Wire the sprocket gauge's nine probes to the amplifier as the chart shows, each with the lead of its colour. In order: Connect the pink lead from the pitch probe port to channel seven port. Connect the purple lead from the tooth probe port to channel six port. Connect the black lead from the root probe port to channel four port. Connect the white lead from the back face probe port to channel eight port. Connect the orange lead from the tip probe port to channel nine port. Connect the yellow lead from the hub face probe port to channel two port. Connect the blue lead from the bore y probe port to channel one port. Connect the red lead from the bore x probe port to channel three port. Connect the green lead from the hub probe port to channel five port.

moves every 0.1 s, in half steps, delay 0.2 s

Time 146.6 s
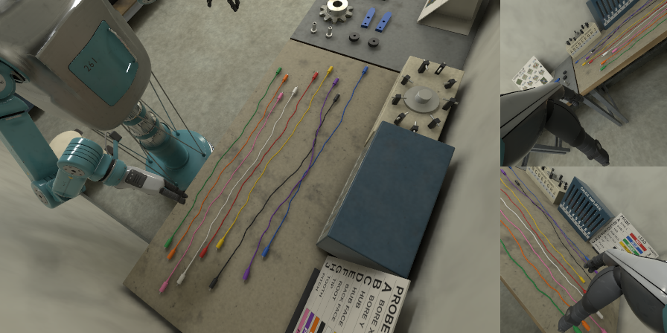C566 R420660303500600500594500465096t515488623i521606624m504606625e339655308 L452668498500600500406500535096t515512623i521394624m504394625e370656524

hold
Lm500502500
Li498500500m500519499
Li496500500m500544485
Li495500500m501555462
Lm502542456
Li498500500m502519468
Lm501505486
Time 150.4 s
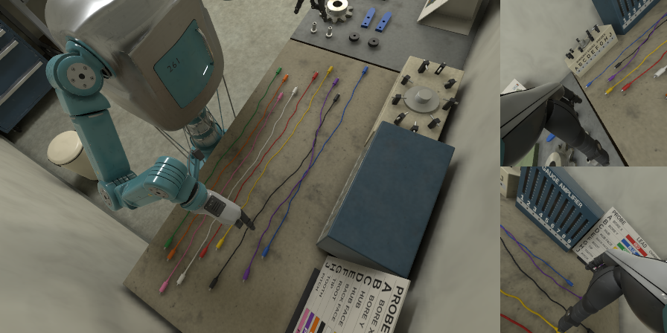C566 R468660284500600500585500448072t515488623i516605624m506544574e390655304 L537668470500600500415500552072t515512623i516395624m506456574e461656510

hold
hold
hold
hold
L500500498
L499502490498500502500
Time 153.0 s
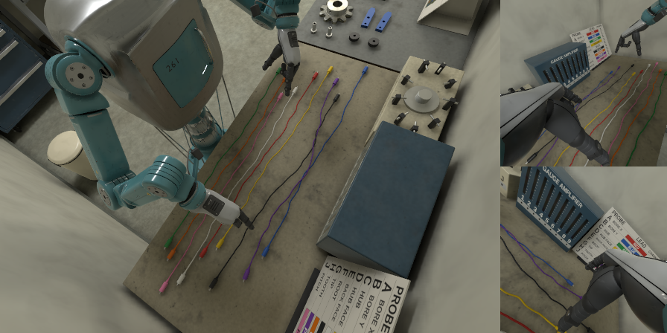C566 R468660285500600500585500448072t515488623i516605624m506544574e389655305 L499652383456588482448492585072t515512623i516395624m506456574e497658467

L414492462521518492500e548440435
L422502477525516489500e543434438
L435512489528512483500e539428442
L450522500529506477500e532424445
L467528510529502473500e528422451
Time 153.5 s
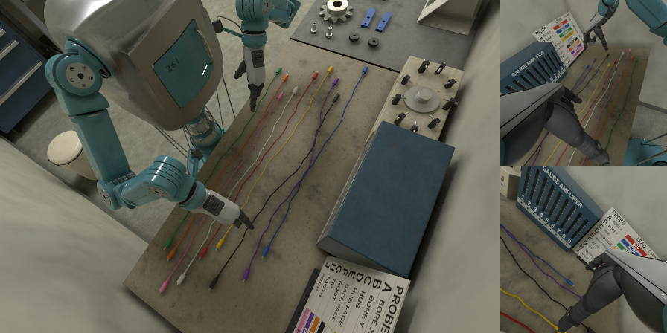C566 R468660285500600500585500448072t515488623i516605624m506544574e389655304 L476650374461592507461477589072t515512623i516395624m506456574e510643449

L482532518527498471500e521420456
L499534526526494467500e516420462
L515532530526492465500e512418465
L530528534524488462500e508418469
L542524535521486460500e505418474
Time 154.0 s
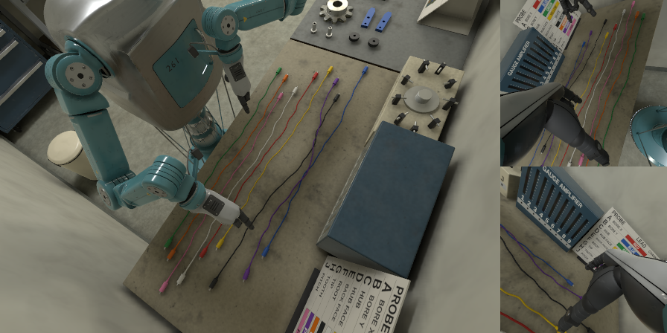C566 R468660285500600500585500448072t515488623i516605624m506544574e389655305 L473659380491594534450466580072t515512623i516395624m506456574e517618434

L550518538518486462500e500426480
L558510539516484462500e494432481
L562504537512482461500e494434485
L562498535510484463500e493436489
L560492535510484465500e489442489
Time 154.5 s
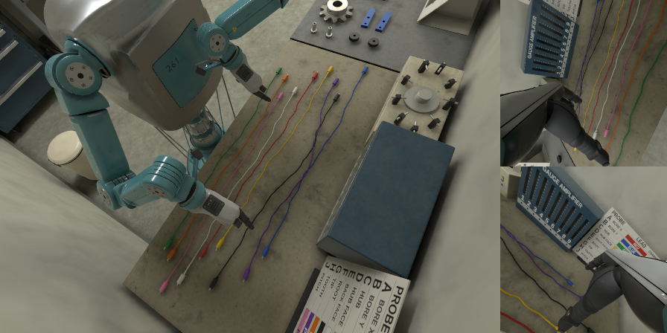C566 R468660285500600500585500448072t515488623i516605624m506544574e389655305 L486663389515587548430475567072t515512623i516395624m506456574e517601429

L559486533508486469500e491448495
L553484528505488470500e491454495
L547484525503488474500e489462495
L540484523502490478500e490468497
L530486519502492484500e492476499
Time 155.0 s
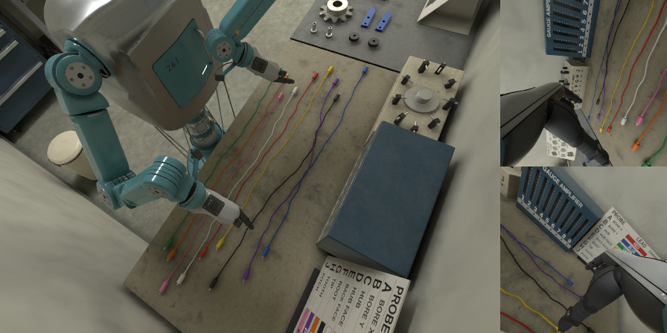C566 R468660285500600500585500448072t515488623i516605624m506544574e389655305 L504659399534575557416496555072t515512623i516395624m506456574e514584427

L523488513501494488500e494480499
L513492508501496492500
L506498503
L502500500
hold
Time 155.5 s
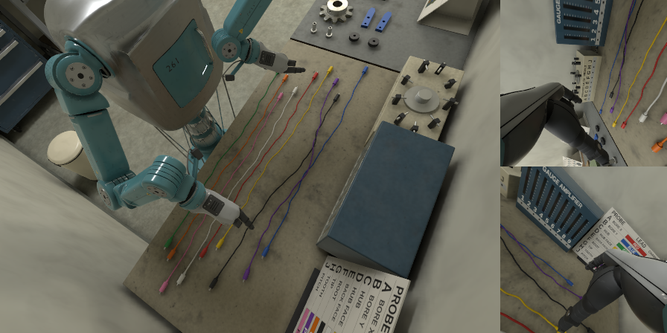C566 R468660285500600500585500448072t515488623i516605624m506544574e389655304 L509656402538571559414504550072t515512623i516395624m506456574e513580427

hold
R500502500 L500502500
R500514500e496508496 L500514500e517544510
R500532500e495522489 L500530500e525576513
R502544500e493536487 L502544500502500500500e518570502
R502546500e493538487 L502546498e509550491
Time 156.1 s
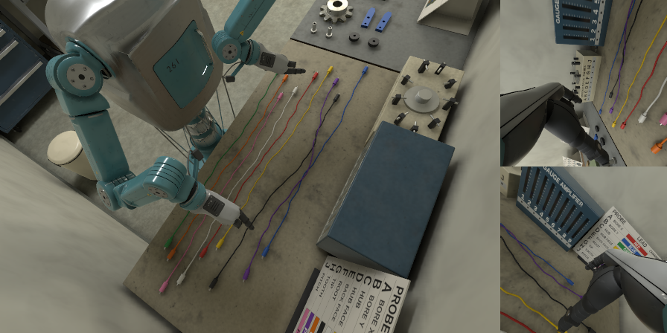C566 R467664285500600500585500448072t515488623i516605624m506544574e388657304 L510660402538571559414504550072t515512623i516395624m506456574e516589428

R500540498e496534485 L498540500e505540491
R498528500e496524485 L498528502e503526492
Re495508489
R500498500
hold
